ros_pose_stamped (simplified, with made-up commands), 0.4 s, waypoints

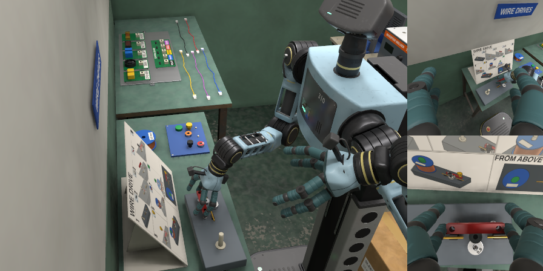R 449 -19 90, 43 2 -90, 6 -100 0, 89, tips 19 -53 131, 19 53 131, -19 54 131, -19 -53 131. L 328 332 510, 74 -44 -51, -45 -89 10, 112, tips 19 66 131, 19 -66 131, -19 -66 131, -19 66 131. Base. Camera 596 837 1056, -15 -77 -62, -98 18 1
right_pose: {position: {x: 0.4488, y: -0.0189, z: 0.0901}, orientation: {x: -0.975, y: -0.029, z: -0.221, w: 0.004}}
right_gripper: {position: 0.0890}
right_thumb: {thumb_x: 0.0186, thumb_y: -0.0527, thumb_z: 0.1313}
right_index: {index_x: 0.0186, index_y: 0.0525, index_z: 0.1312}
right_middle: {middle_x: -0.0186, middle_y: 0.0541, middle_z: 0.1311}
right_ring: {ring_x: -0.0186, ring_y: -0.0533, ring_z: 0.1310}
left_pose: {position: {x: 0.3279, y: 0.3321, z: 0.5104}, orientation: {x: 0.850, y: -0.180, z: 0.469, w: 0.157}}
left_gripper: {position: 0.1117}
left_thumb: {thumb_x: 0.0186, thumb_y: 0.0661, thumb_z: 0.1310}
left_index: {index_x: 0.0186, index_y: -0.0661, index_z: 0.1310}
left_middle: {middle_x: -0.0186, middle_y: -0.0661, middle_z: 0.1310}
left_ring: {ring_x: -0.0186, ring_y: 0.0662, ring_z: 0.1310}
base: {forward: 0.0000, left: 0.0000, turn_left: 0.000}

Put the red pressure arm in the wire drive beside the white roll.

right_pose: {position: {x: 0.4491, y: -0.0183, z: 0.0672}, orientation: {x: -0.975, y: -0.029, z: -0.221, w: 0.004}}
right_gripper: {position: 0.0894}
right_thumb: {thumb_x: 0.0186, thumb_y: -0.0529, thumb_z: 0.1313}
right_index: {index_x: 0.0186, index_y: 0.0528, index_z: 0.1316}
right_middle: {middle_x: -0.0186, middle_y: 0.0401, middle_z: 0.1321}
right_ring: {ring_x: -0.0186, ring_y: -0.0405, ring_z: 0.1320}
left_pose: {position: {x: 0.3281, y: 0.3323, z: 0.5103}, orientation: {x: 0.850, y: -0.180, z: 0.469, w: 0.157}}
base: {forward: 0.0000, left: -0.0002, turn_left: 0.000}
